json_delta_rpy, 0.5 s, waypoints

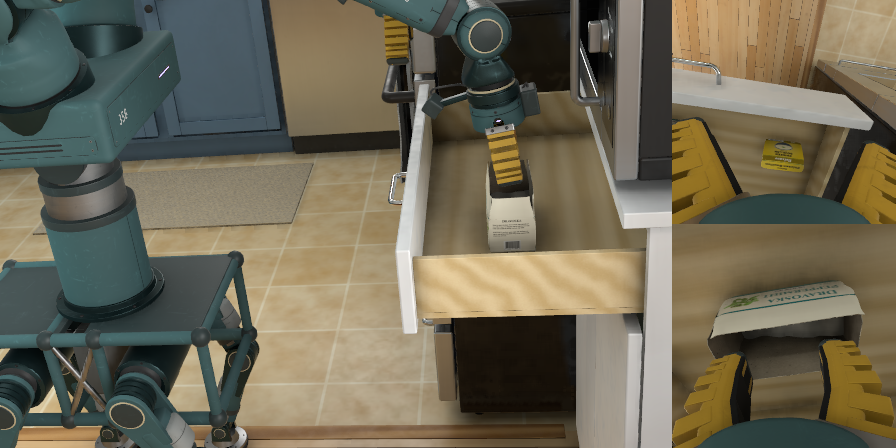R 751 -197 102, 15 0 -99, -1 100 0, 53. L 595 37 203, 0 0 -100, 0 100 0, 87. Camera 724 -1391 631, -16 88 -45, 99 13 -11

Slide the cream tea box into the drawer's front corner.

{"right": {"position": {"x": 4.1, "y": 4.3, "z": -36.6}, "rotation": {"roll": 0.0, "pitch": 0.7, "yaw": 0.0}, "grip": 0.60}, "left": {"position": {"x": 0.0, "y": -0.3, "z": 0.0}}}
